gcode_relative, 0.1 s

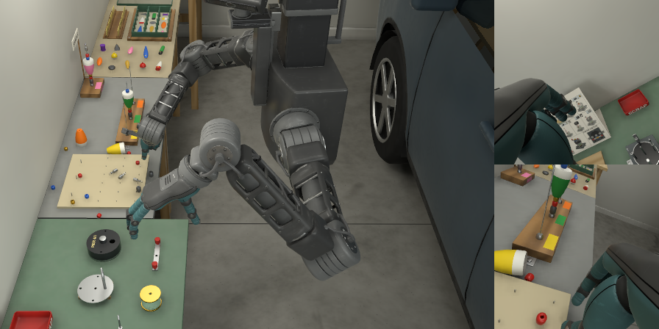R 437 -283 64, 22 -7 -97, -29 -96 0, 11, tips 15 29 124, 15 65 125, 7 43 74, -10 40 66. L 382 529 552, 0 0 -100, -100 0 0, 96, tips 15 12 123, 21 -106 124, 4 -106 125, -13 -107 122. Base. Camera 375 1339 1389, -14 -75 -65, -99 15 4

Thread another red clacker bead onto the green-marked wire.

T1 G91 G1 X0.4 Y0.3 Z-2.0 A0.0 B0.0 C0.0 S10.2
